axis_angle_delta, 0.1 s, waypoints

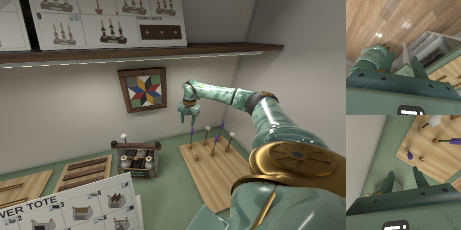R 441 -515 1036, 1 0 -100, -96 -29 -1, 50. L 343 558 1014, 0 1 -100, 100 6 0, 48. Base. Head -45 34. Camera 107 -63 1463, 59 -59 -56, -71 -71 0

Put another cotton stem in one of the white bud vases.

right position: -6.3 -11.3 -3.0; rotation: 0.00 0.07 -1.00 4.6
left position: 0.0 0.0 0.0; rotation: 0.66 0.43 -0.61 0.3
base: 0.0 0.0 0.0
head: 0.8 0.0
